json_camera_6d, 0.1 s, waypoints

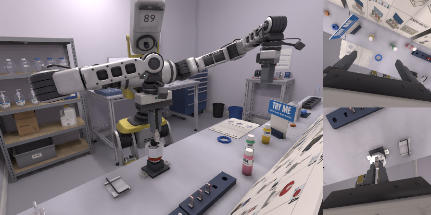R -20 68 571, 4 96 28, -84 19 -52, 11. L 419 -100 686, 4 96 28, -66 24 -71, 110. Base. Camera 394, -4 -96 -28
{"right": {"position": [-0.020, 0.068, 0.571], "rotation": [0.548, 0.211, -0.809, -0.835, 0.187, -0.517], "gripper": 0.011}, "left": {"position": [0.419, -0.100, 0.686], "rotation": [0.751, 0.158, -0.641, -0.659, 0.240, -0.713], "gripper": 0.110}, "base": [0.000, 0.000, 0.000]}

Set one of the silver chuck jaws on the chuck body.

{"right": {"position": [-0.020, 0.072, 0.573], "rotation": [0.584, 0.203, -0.786, -0.810, 0.197, -0.552], "gripper": 0.000}, "left": {"position": [0.418, -0.101, 0.686], "rotation": [0.743, 0.163, -0.649, -0.669, 0.234, -0.706], "gripper": 0.110}, "base": [0.000, 0.000, 0.000]}
